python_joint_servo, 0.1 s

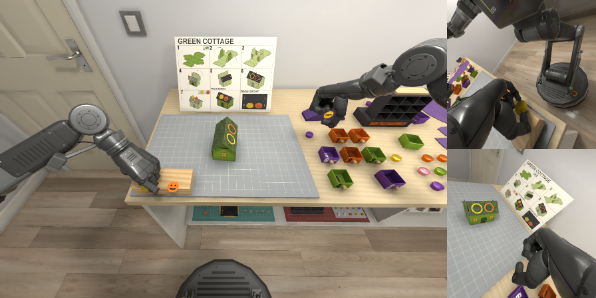R joints 92 67 -73 104 95 -67 10, 493 -270 172, -7 12 -99, 87 49 0, 0, tips 17 24 106, 20 35 72, 6 43 75, -10 40 67, -21 39 60. L joints 61 60 -56 111 112 -89 -73, 346 220 46, 0 0 -100, 51 86 0, 15, tips 17 -26 107, 18 -68 108, 6 -43 69, -10 -40 61, -21 -39 55. Torso joints 256. Base. Head 0 45. Camera 109 0 492, 65 0 -76, 0 -100 0
right.servo_j([1.602, 1.169, -1.266, 1.809, 1.656, -1.175, 0.173])
right.gripper.move(0.000)
right.move_thumb(0.017, 0.024, 0.106)
right.move_index(0.020, 0.035, 0.072)
right.move_middle(0.006, 0.043, 0.075)
right.move_ring(-0.010, 0.040, 0.067)
right.move_little(-0.021, 0.039, 0.060)
left.servo_j([1.064, 1.051, -0.978, 1.938, 1.960, -1.558, -1.272])
left.gripper.move(0.015)
left.move_thumb(0.017, -0.026, 0.107)
left.move_index(0.018, -0.068, 0.108)
left.move_middle(0.006, -0.043, 0.069)
left.move_ring(-0.010, -0.040, 0.061)
left.move_little(-0.021, -0.039, 0.055)
torso.move(0.256)
base.move(0.000, 0.000, 0.000)
head.move(-0.001, 0.787)

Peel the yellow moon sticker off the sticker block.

right.move_thumb(0.017, 0.024, 0.107)
right.move_little(-0.021, 0.038, 0.059)
left.servo_j([1.072, 1.051, -0.974, 1.940, 1.966, -1.564, -1.265])
left.gripper.move(0.000)
left.move_thumb(0.017, -0.030, 0.105)
left.move_index(0.018, -0.064, 0.107)
left.move_middle(0.006, -0.043, 0.067)
left.move_ring(-0.010, -0.041, 0.058)
left.move_little(-0.021, -0.040, 0.053)
head.move(0.001, 0.786)
